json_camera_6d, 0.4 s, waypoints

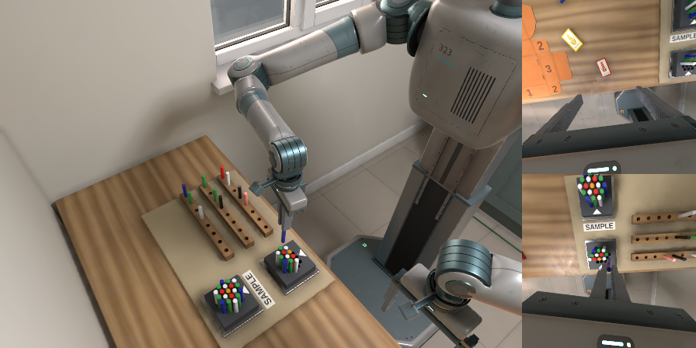R 63 133 1023, 1 68 74, -39 -67 63, 11. L 308 319 764, 1 68 73, -58 -59 56, 128. Base. Camera 1049, -1 -68 -73
{"right": {"position": [0.063, 0.133, 1.023], "rotation": [-0.919, 0.297, -0.258, -0.394, -0.672, 0.627], "gripper": 0.011}, "left": {"position": [0.308, 0.319, 0.764], "rotation": [-0.815, 0.427, -0.392, -0.580, -0.594, 0.558], "gripper": 0.128}, "base": [0.000, 0.000, 0.000]}

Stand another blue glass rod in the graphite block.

{"right": {"position": [0.063, 0.166, 1.057], "rotation": [-0.918, 0.292, -0.268, -0.396, -0.673, 0.625], "gripper": 0.000}, "left": {"position": [0.308, 0.320, 0.763], "rotation": [-0.815, 0.427, -0.392, -0.579, -0.593, 0.559], "gripper": 0.128}, "base": [0.001, 0.000, 0.000]}
